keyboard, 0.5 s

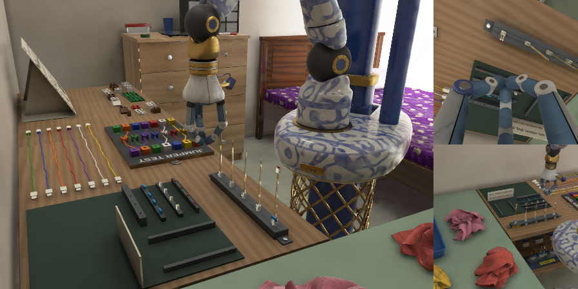R -27 301 822, 1 100 0, 30 0 -95, 3, tips 0 -11 144, 8 4 143, -8 4 143. Camera 430, 0 36 93, 100 -1 0

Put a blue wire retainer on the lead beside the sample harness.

> a66 f49 s87 e14 z9 thumb 0 -8 4 index 11 6 7 middle -11 6 7
